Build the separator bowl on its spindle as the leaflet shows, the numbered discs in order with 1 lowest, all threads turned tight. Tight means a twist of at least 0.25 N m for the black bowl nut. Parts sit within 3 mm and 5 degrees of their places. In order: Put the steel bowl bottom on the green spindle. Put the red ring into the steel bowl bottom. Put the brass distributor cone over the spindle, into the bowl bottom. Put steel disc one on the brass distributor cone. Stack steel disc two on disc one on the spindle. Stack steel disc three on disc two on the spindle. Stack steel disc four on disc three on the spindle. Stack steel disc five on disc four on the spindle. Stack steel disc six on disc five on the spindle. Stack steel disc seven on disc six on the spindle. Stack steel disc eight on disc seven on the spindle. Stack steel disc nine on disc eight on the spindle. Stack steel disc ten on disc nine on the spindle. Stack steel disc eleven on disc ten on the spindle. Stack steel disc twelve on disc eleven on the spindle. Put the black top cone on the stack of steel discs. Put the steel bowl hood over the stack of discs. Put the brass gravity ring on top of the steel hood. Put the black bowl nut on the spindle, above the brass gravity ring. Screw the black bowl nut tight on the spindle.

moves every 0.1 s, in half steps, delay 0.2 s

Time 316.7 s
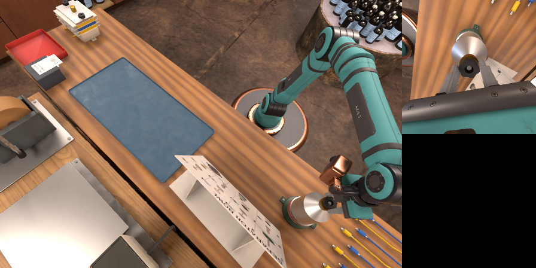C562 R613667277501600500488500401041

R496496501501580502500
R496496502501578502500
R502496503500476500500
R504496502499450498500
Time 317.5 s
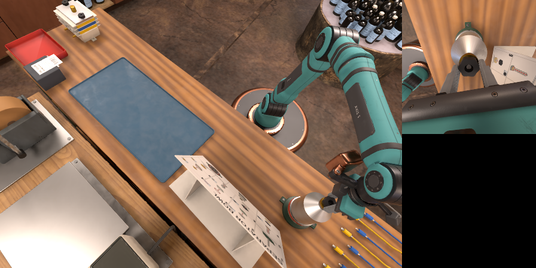C562 R612667278500600500451500413040

R503496501499526498500
R503496501499540498500
R503496501499542498500
R504496502499532498500
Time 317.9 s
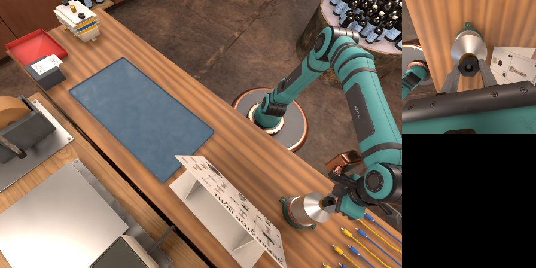C562 R612667278500600500448500414040

hold
hold
hold
hold
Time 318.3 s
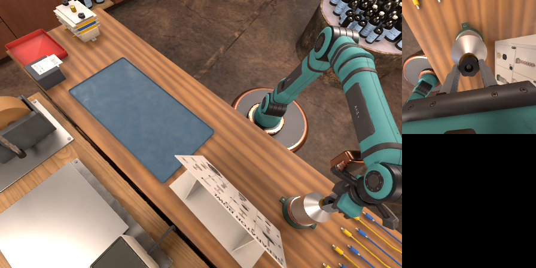C562 R612667278500600500433500425040

R500496503500500500500
hold
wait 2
R503496503500498500522
hold
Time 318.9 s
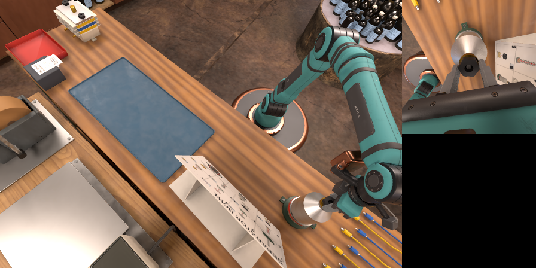C562 R612667278500600500433500426040

hold
R500498503
R500488503
R501466501499498499500
R504438510499494499500
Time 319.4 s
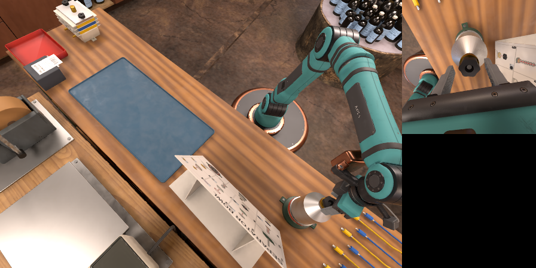C562 R612667278500600500433500426062

R506410532500490500500
R506396559500488500500
R509392582498488501500
R509404587498490501500
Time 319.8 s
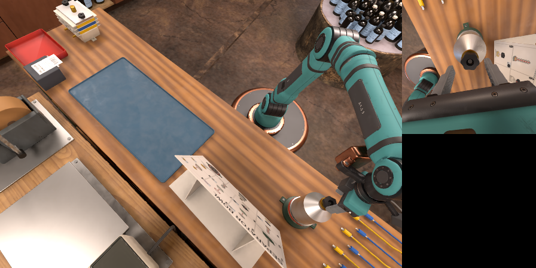C562 R613659279501600500435501424062

R507426571500492500500
R505452548
R503474525
hold
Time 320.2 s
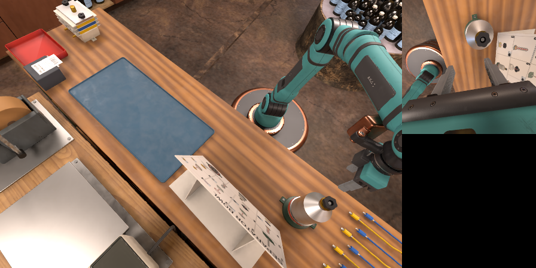C562 R614642292500600499440500420062

hold
hold
R501498504
hold
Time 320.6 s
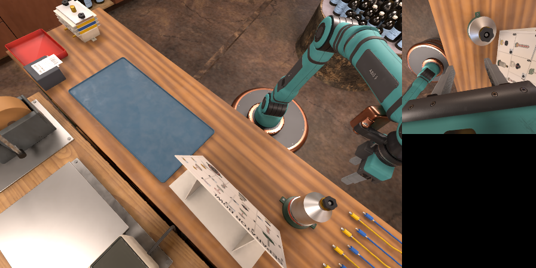C562 R614640295501600500441500419062

hold
hold
hold
hold
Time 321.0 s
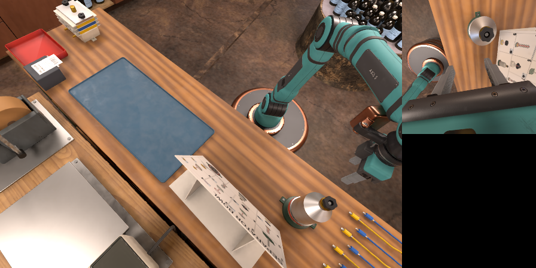C562 R614640295501600500441500419062

hold
hold
hold
hold
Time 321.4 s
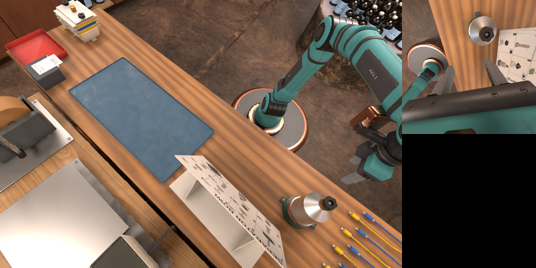C562 R614640295501600500441500419062

done
